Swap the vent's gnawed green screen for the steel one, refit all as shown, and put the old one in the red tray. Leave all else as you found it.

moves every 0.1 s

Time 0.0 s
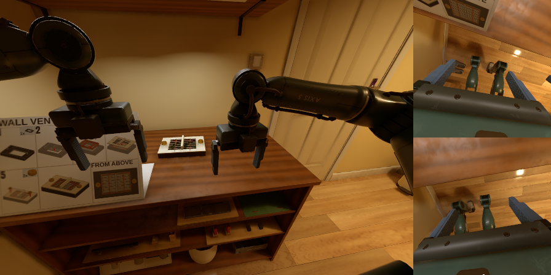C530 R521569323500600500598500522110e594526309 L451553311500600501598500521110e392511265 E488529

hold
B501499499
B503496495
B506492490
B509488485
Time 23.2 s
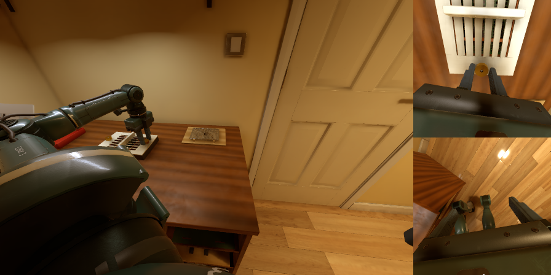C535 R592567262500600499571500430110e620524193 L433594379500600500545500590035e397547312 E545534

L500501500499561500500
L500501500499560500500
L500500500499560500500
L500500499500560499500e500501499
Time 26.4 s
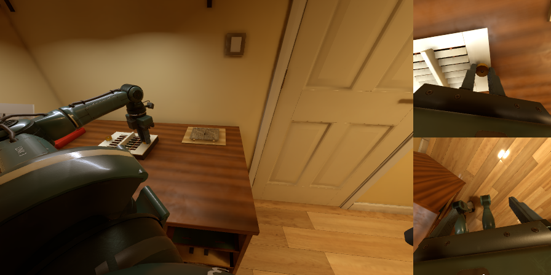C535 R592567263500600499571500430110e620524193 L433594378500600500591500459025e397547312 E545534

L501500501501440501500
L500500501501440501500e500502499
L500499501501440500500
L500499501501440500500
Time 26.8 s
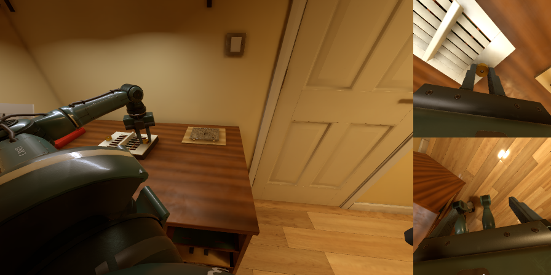C535 R592567262500600499571500430110e620524193 L433594378500600500589500546025e397547312 E545534

L501499501501440501500e500501499
L500499501501440501500
L500499501501440501500
L500499501501440500500e500500500
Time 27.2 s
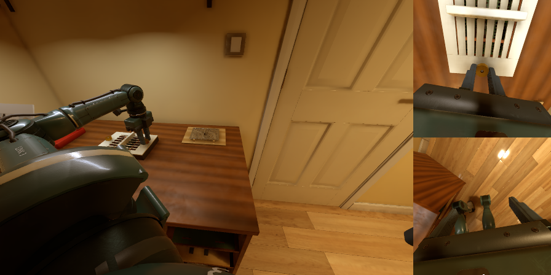C535 R592567263500600499571500430110e620524193 L433594378500600500520500598025e397547312 E545534

L500499501501440500500
L500499501501444501500
L500499501501465501500e500502499
L500499501501487500500
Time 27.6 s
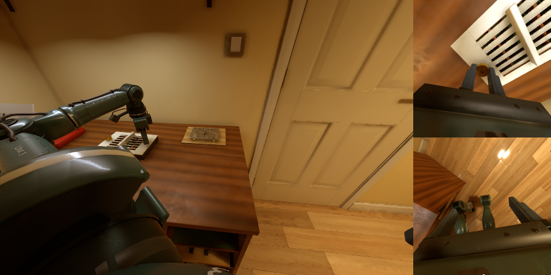C535 R592567263500600499571500430110e620524193 L433594378500600500449500586025e397547312 E545534

hold
L500500501500500500500
hold
hold
L500500500500525500510
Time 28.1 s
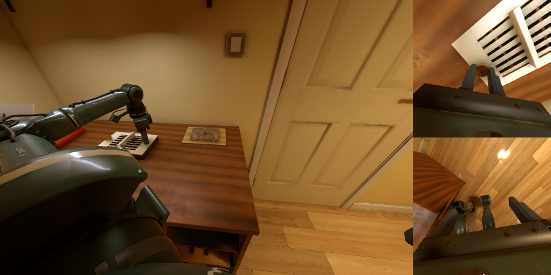C535 R592567263500600499571500430110e620524193 L433594378500600500446500584025e397547312 E545534

L500500500500550500500
L500500500500560499500e500502499
L500500500500560499500
L500500500500560500500
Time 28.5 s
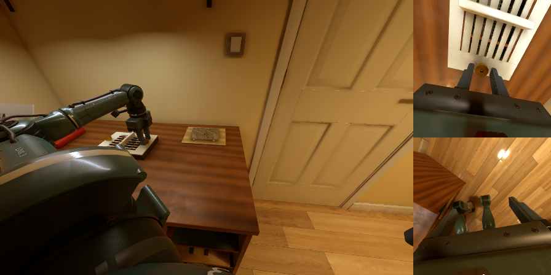C535 R592567263500600499571500430110e620524193 L433594378500600500524500597035e397548312 E545534

L500500500499560500500
L500500500499560500500e501501501
L500500500499560499500
L500500500499560499500
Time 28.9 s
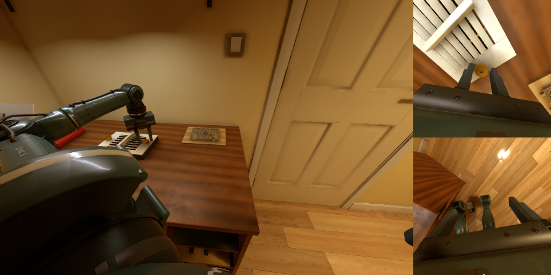C535 R592567262500600499571500430110e620524193 L433594378500600500591500542035e397547312 E545534

L500500500500560500500
L500500500500560500500e500501499
L500500500500560499500
L500500500499559499500
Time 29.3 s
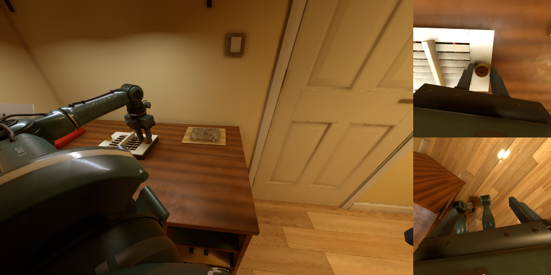C535 R592567263500600499571500430110e620524193 L433594379500600500589500455035e397547312 E545534

L499500500499560500500e500501499
L500499500500560500500
L500500500500560500500
L500500500500559500500
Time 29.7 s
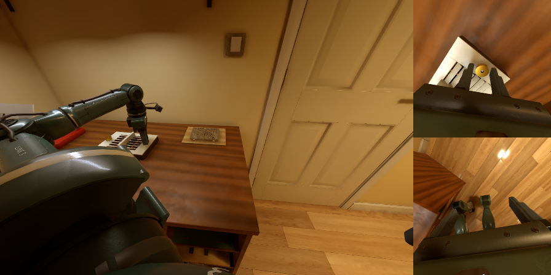C535 R592567262500600499571500430110e620524193 L433594378500600500520500402035e397546312 E545534

L500500500500559499500e500501499
L500500500499560499500
L500500500499561500500
L500500500500560500500e500501499
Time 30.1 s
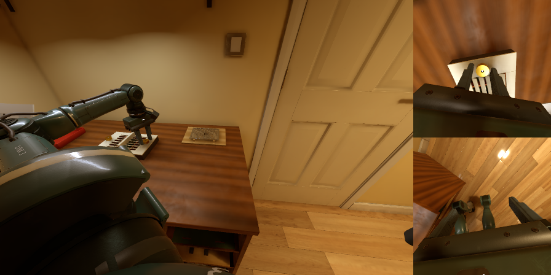C535 R592567263500600499571500430110e620524193 L433594378500600500445500416035e397546312 E545534

L500500500500559499500
L500500500500560499500
L500500500500552500487e500501499
L500500500500511500500
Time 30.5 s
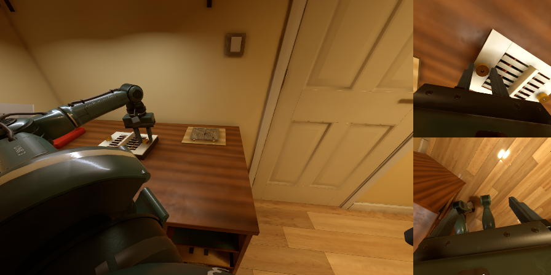C535 R592567263500600499571500430110e620524193 L433594378500600500400500497032e397546312 E545534

L500500500500465500500
L501500500500444500500
L501500500500440501500e501502500
L501500500500440501493
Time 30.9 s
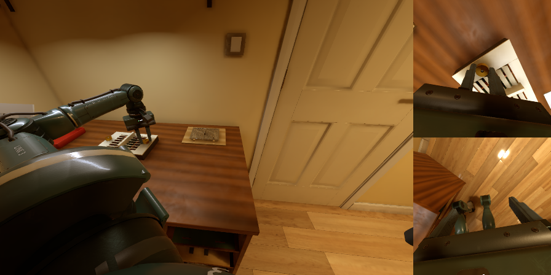C535 R592567263500600499571500430110e620524193 L433594378500600500424500435027e397547312 E545534

L501500500501440501504
L501500500501440500500
L501500500500440500500e500503499
L501500501500440500500
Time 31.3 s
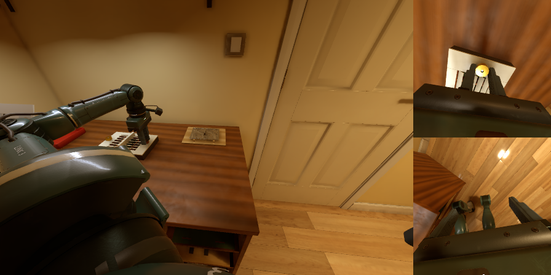C535 R592567262500600499571500430110e620524193 L432594378500600500503500400027e397547312 E545534

L501500501501440500500
L501500501501440501500
L501500501501440501500e501503500
L501500501501440500500
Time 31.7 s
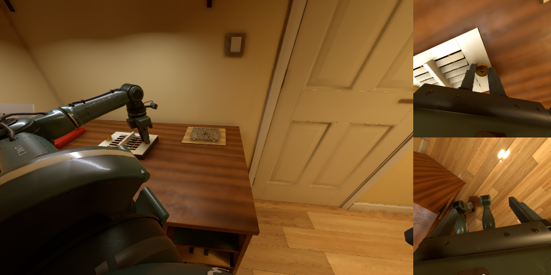C535 R592567263500600499571500430110e620524193 L433594378499600500580500440027e397547312 E545534

L501500501501440500500
L501500501501440500500
L501500501501440501500
L500500501501440501500e500502499
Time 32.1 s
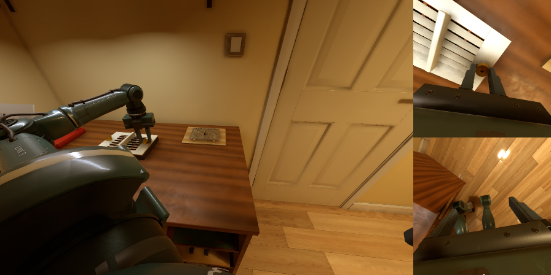C535 R592567263500600499571500430110e620524193 L433594378500600500597500525027e397547312 E545534

L500499501501441501500
L500499501501440501500
L500499501501440501500e501501501
L500499501501440500500
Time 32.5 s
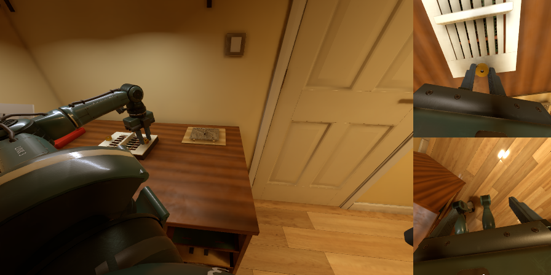C535 R592567262500600499571500430110e620524193 L433594378500600500551500586027e397547312 E545534

L500499501501440500500
L500499501501440501500e501502501
L500499501501444501500
L500498501501465500500
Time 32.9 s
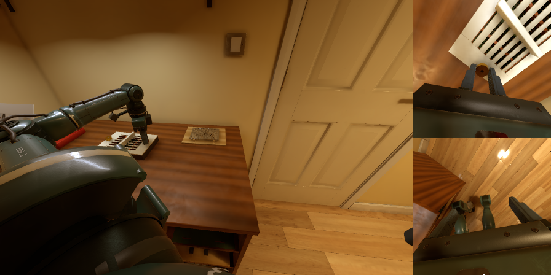C535 R592567262500600499571500430110e620524193 L433594378500600499457500590027e397548312 E545534

L500497501501487500500
hold
hold
L500498500
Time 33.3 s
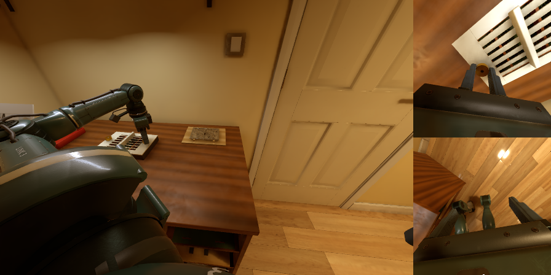C535 R592567262500600499571500430110e620524193 L433594378500600500446500584027e397547312 E545534

L500499500501505500510
L500499500500525500508
L500500500500546500500
L500501500500556500500e500502499
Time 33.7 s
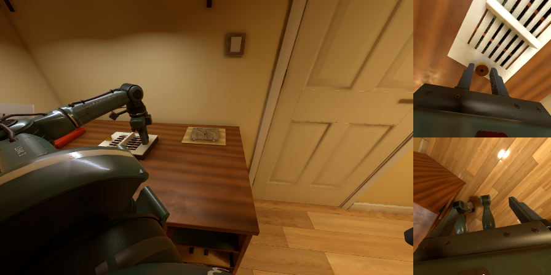C535 R592567263500600499571500430110e620524193 L433594378500600500479500598035e397547312 E545534

L500500500499558500500
L500500500499559499500
L500500500499559499500
L500500500500558500500e500500500
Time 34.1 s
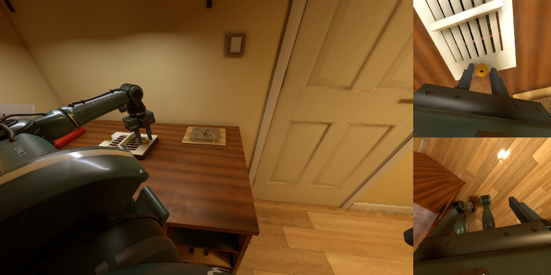C535 R592567262500600499571500430110e620524193 L433594378500600500570500572035e397547312 E545534

L500500500500558500500
L500500499499558499500
L499500499499551499487e500501499
L500500500500510500500
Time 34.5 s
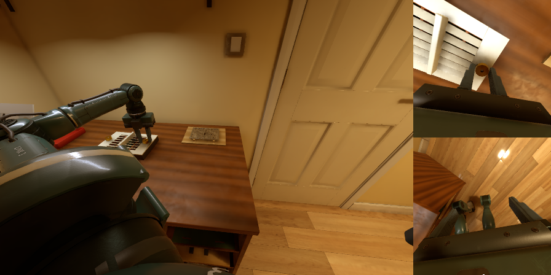C535 R592567263500600499571500430110e620524193 L433594378500600500600500506027e397547312 E545534

L500500501501466501500
L500500500500446501500e501501501
L500500500500442500500
L500500500501441500496
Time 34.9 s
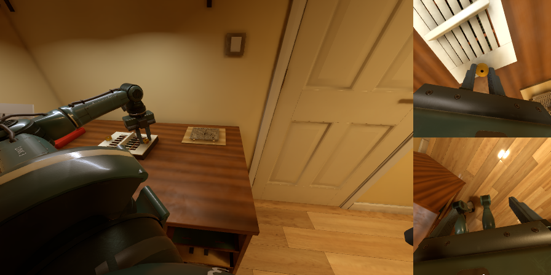C535 R592567263500600499571500430110e620524193 L433594378500600500566500575025e397547312 E545534

L500499500501441501500e500502499
L500499500500442501500
L500500500500442500500
L500500500500442500500
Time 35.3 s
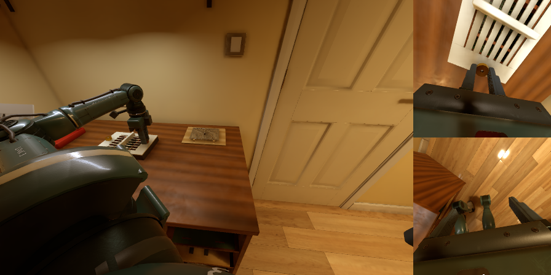C535 R592567263500600499571500430110e620524193 L432594378500600500486500599025e397547312 E545534

L500499500501446500500e500503499
L500498500500466501500
L500498500500487500500
hold
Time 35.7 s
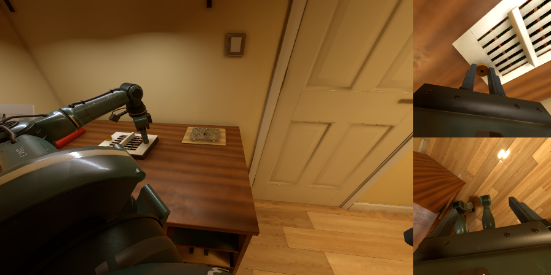C535 R592567262500600499571500430110e620524193 L432593378500600500446500584025e397548312 E545534

L500499500
hold
hold
L501487501
L503477502500504500500
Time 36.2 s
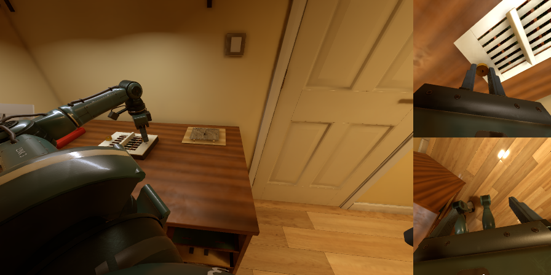C535 R592567262500600499571500430110e620524193 L433589379500600500447500585025e398548312 E545534

L510481508500520500500
L516492513500538500500
L520498516499547500500
L521500518500549500500
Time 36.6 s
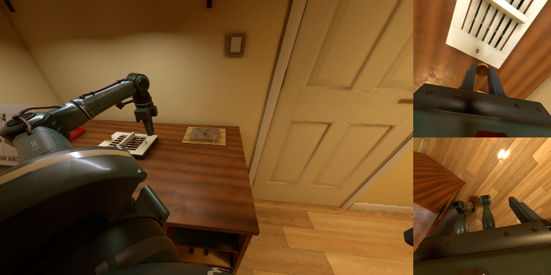C535 R592567262500600499571500430110e620524193 L440586384500600499501501600025e402546319 E545534

L521500518500549500500
L521500517500548500500
L520501517500548499500
L519504516500547499500
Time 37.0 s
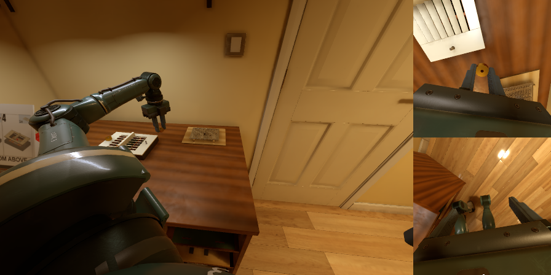C535 R592567263500600499571500430110e620524193 L449586392500600500567500575025e409544327 E545534

L516514514500539500500
L513524511500529500500
L507531506500516500500
L502532502
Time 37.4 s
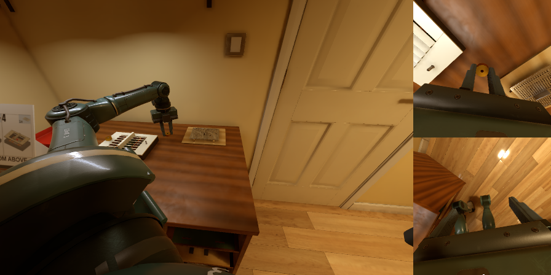C535 R592567262500600499571500430110e620524193 L454597395499600500589501546025e414545331 E545534

L500525500
L500516500
L500507500
hold
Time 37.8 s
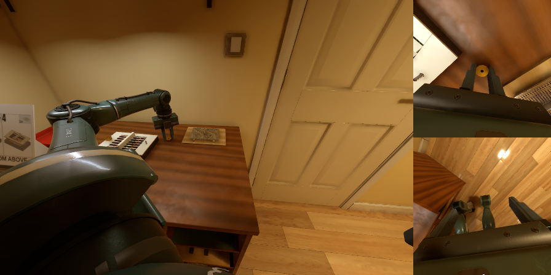C535 R592567262500600499571500430110e620524193 L454603396500600500588500547025e414545331 E545534

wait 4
L499499500
hold
hold
hold
L500500500500500500510
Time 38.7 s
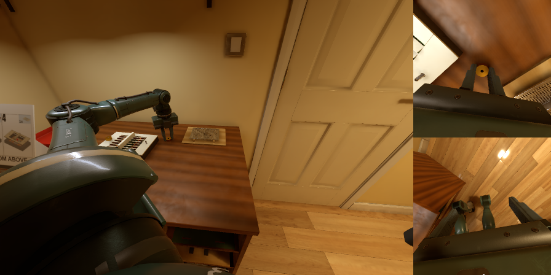C535 R592567262500600499571500430110e620524193 L453603396500600500588500547025e414545331 E545534

hold
hold
hold
L500494500
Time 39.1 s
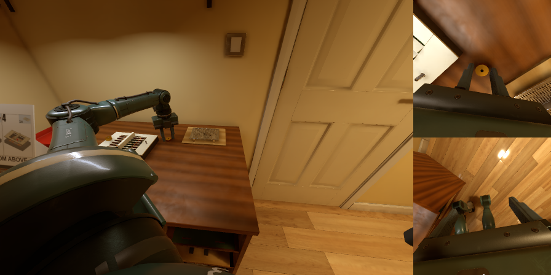C535 R592567262500600499571500430110e620524193 L453603396500600500588500547035e414545331 E545534

L500483500
L496472499500504500500
L489466498500510500500
L481470497500521500500
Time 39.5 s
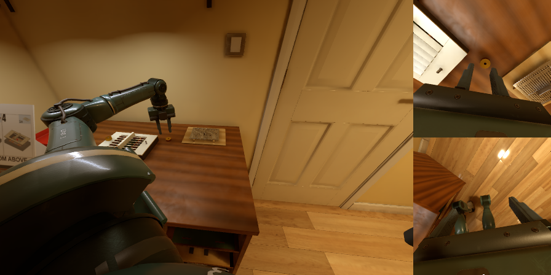C535 R592567263500600499571500430110e620524193 L450591395500600500593500537035e413545330 E545534

L475481497500534499500
L471491496499544499500
L467496495499547500500e487503488
Re500501500 L465498495500547500500e488505487
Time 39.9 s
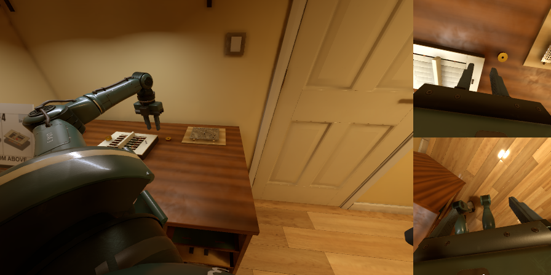C535 R592567262500600499571500430110e620524193 L437586393500600500596500474035e408544326 E545534

L465498495500547500500e488504486
L465498495500548500500e490502488
L464498495499548500500e491502489
L465497495500547500500e492502489
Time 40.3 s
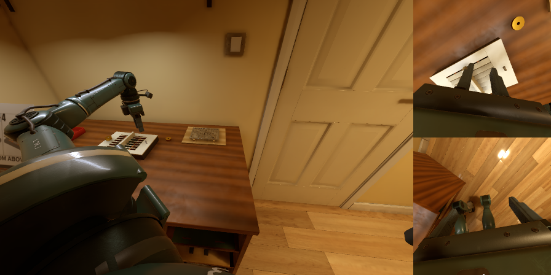C535 R592567263500600499571500430110e620524193 L423585391500600500563500422035e403546320 E545534

L465498495500547500500
L465498495500548500500
L465498495500547500500
L465498495500547500500
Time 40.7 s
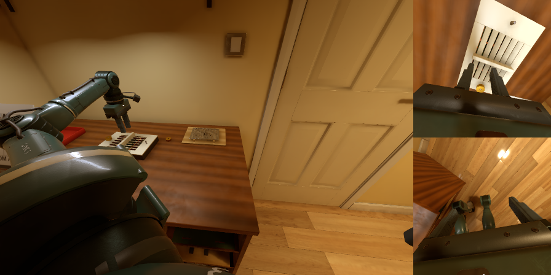C535 R592567262500600499571500430110e620524193 L408585389500600500498500400035e400546316 E545534

L465498495500548500500
L465497495500548500500e498501496
L465497495500547500500e498501498
L470498496500541500500e499500499
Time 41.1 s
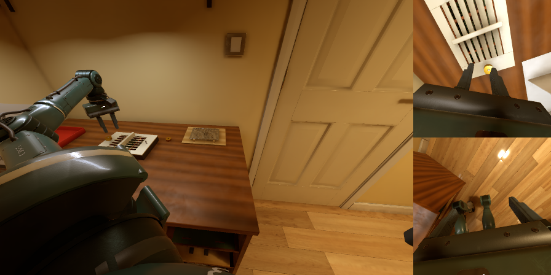C535 R592567262500600499571500430110e620524193 L391584387501600500428500430035e399546314 E545534

L477499497500532500500
L486499498500520500500
L494500500
L499500500500502501500
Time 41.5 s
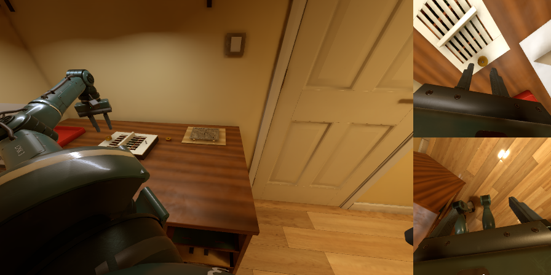C535 R592567263500600499571500430110e620524193 L386583386500600500414500450035e399545314 E545534

L500500500
hold
L500505500500499500500
L500513500500498500500
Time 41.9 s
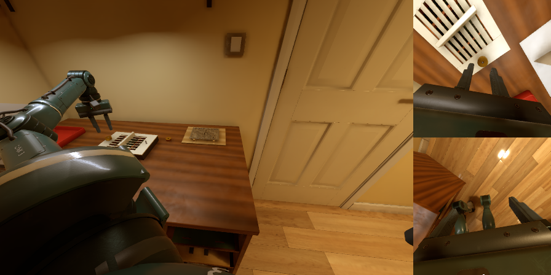C535 R592567263500600499571500430110e620524193 L386585386500600500414500449035e398545314 E545534

L500519499500497500500
L500520499
L500517500501499500500
L499515500
